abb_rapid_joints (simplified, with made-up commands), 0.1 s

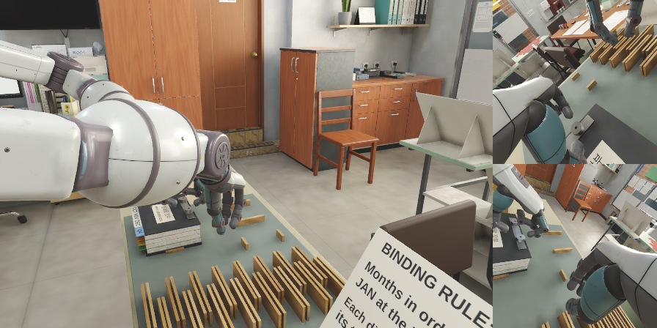R joints 89 20 -102 82 84 -34 3, 712 145 937, -3 6 -100, 48 87 3, 14, tips 21 41 153, 33 75 154, 9 75 154. L joints 53 70 -71 116 31 -52 63, 590 342 886, 1 0 -100, -100 0 -1, 28, tips 24 -24 135, 25 -90 135, 9 -56 85. Torso joints 558. Base. Camera 751 -590 1351, 2 94 -34, 100 -2 -2
T_ROB_R: MoveAbsJ [89.3,20.1,-102.2,82.2,83.8,-34.2,3.5], v10, fine, tool0;
T_ROB_R: g_MoveTo 13.6;
T_ROB_R: Set_thumb [21.1,41.2,152.7];
T_ROB_R: Set_index [33.2,75.4,154.3];
T_ROB_R: Set_middle [8.7,75.0,154.5];
T_ROB_L: MoveAbsJ [53.3,69.7,-70.9,115.6,31.5,-52.4,62.5], v10, fine, tool0;
T_ROB_L: g_MoveTo 28.4;
T_ROB_L: Set_thumb [23.6,-24.1,134.7];
T_ROB_L: Set_index [24.7,-89.9,135.4];
T_ROB_L: Set_middle [8.7,-55.8,85.1];
Set_torso [558.3];
Set_base [0.0,0.0,0.0];

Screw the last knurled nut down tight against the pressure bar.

T_ROB_R: Set_index [33.2,75.6,154.4];
T_ROB_R: Set_middle [8.7,75.3,154.4];
T_ROB_L: MoveAbsJ [53.8,69.7,-71.0,116.2,33.2,-53.7,61.7], v40, fine, tool0;
T_ROB_L: g_MoveTo 39.8;
T_ROB_L: Set_thumb [20.6,-14.1,150.7];
T_ROB_L: Set_index [21.7,-97.9,147.4];
T_ROB_L: Set_middle [8.7,-54.8,91.1];
Set_base [-0.1,0.1,0.0];
